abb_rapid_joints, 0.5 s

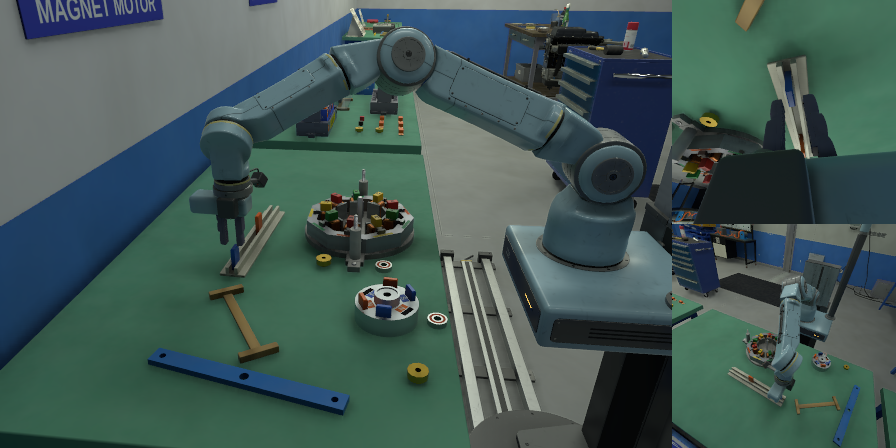R joints 3 60 27 62 -47 75 -84, 717 103 70, 0 0 -100, 100 -6 0, 20. Torso joints 542. Base. Camera 450 920 498, 9 -90 -43, -99 -10 1
MoveAbsJ [3.1,60.3,26.8,61.5,-46.9,75.1,-84.5], vmax, fine, tool0;
g_MoveTo 19.7;
Set_torso [542.4];
Set_base [0.0,0.0,0.0];

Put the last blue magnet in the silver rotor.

MoveAbsJ [2.9,62.1,26.5,61.1,-46.8,73.4,-83.8], vmax, fine, tool0;
g_MoveTo 20.3;
